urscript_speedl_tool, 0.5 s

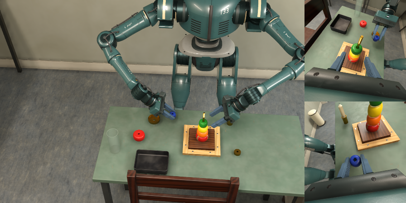R 50 1393 1263, 73 68 -8, -12 1 -99, 31. L 230 1307 1147, -72 69 -1, 0 1 100, 57. Base. Camera 1464, -2 72 70, 100 3 0

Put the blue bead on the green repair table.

speedl(in_tool([-0.033, -0.003, 0.029, 0.01, 0.00, -0.01]), a=5) # right
rq_move(207) # right
speedl(in_tool([0.001, 0.000, 0.002, -0.01, 0.01, 0.00]), a=5) # left
rq_move(123) # left
set_base([0.000, 0.000, 0.000])
